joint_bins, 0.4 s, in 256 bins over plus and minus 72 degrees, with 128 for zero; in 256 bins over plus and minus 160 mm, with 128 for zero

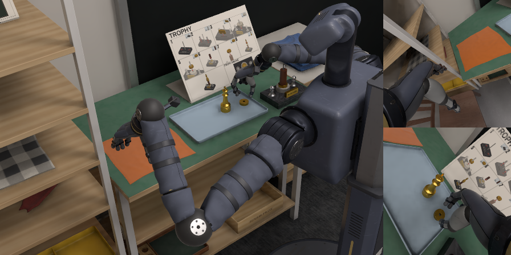R joints 58 52 -60 112 51 -71 39, 550 -196 833, 0 0 -100, 96 29 0, 37, tips 15 20 124, 23 73 125, 7 72 125, -10 41 66, -21 39 59. L joints 5 70 36 119 76 -100 17, 407 454 1009, 0 0 -100, -100 0 0, 96, tips 15 12 123, 21 -106 124, 4 -106 125, -13 -107 122, -28 -104 102. Torso joints 581. Base. Camera -547 1112 1918, 59 -55 -59, -71 -70 -6

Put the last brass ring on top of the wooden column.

128 128 128 128 128 128 128 102 128 126 128 128 130 128 128 130 128 128 128 128 128 128 128 128 128 128 128 128 128 128 255 128 128 128 128 128 128 128 128 128 128 128 128 128 128 128 128 128 128 128
